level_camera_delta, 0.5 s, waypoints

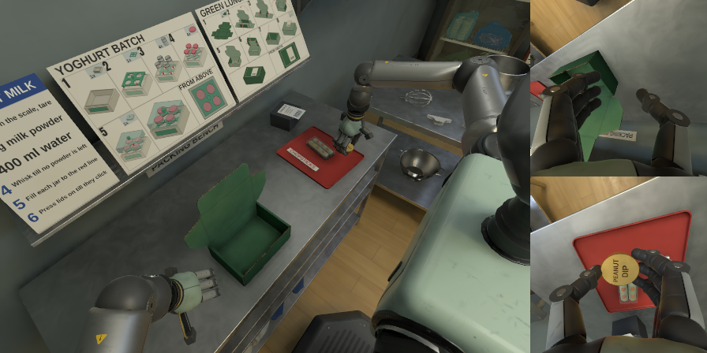R 300 778 824, 0 100 1, -83 0 -56, 48, tips 0 -32 144, 23 27 146, 0 34 147, -23 27 146. L -191 689 235, 9 93 37, -93 20 -29, 52, tips 0 36 145, 23 -34 147, 0 -34 147, -23 -34 147. Base. Camera 886, -3 76 65, 100 4 0

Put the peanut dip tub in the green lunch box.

R450480450506448499485t500509498i500499499m500488498r500498500 L500501501500500500501t500500500i500500500m500500500r500500500 B500500500
